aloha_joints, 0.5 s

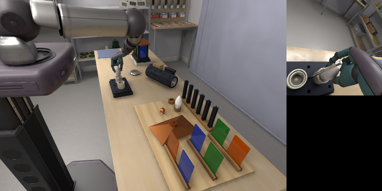R joints -24 96 67 64 -44 62 -91, 276 487 124, -1 0 -100, -94 33 1, 6, tips 0 32 124, 31 62 126, 7 45 70, -10 42 62, -21 40 56. Torso joints 840. Base. Camera 367 -487 578, 7 82 -56, 100 -8 1
[-0.416, 1.676, 1.175, 1.116, -0.767, 1.078, -1.592, 0.07, 0.000, 0.032, 0.124, 0.031, 0.062, 0.126, 0.007, 0.045, 0.070, -0.010, 0.042, 0.062, -0.021, 0.040, 0.056, 0.840, 0.000, 0.000, 0.000]

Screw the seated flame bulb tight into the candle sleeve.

[-0.416, 1.677, 1.174, 1.114, -0.768, 1.078, -1.593, 0.00, 0.015, 0.034, 0.123, 0.019, 0.057, 0.123, 0.007, 0.045, 0.069, -0.010, 0.042, 0.062, -0.021, 0.040, 0.055, 0.840, 0.000, 0.000, 0.000]
